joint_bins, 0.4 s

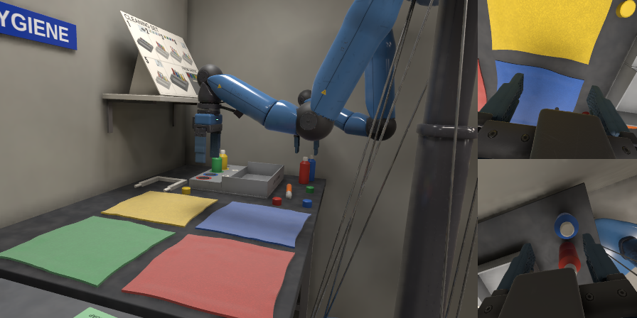R joints 30 -16 129 -13 -107 65, 281 -388 132, -4 -23 -97, -99 16 0, 71. L joints -10 16 99 0 -115 10, 513 141 161, 0 0 -100, 0 -100 0, 94. Torso joints 757. Base. Camera 149 1000 312, 29 -94 -17, -95 -31 4

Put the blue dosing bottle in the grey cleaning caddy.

122 135 119 116 117 179 194 128 128 128 128 128 128 255 128 128 128 128
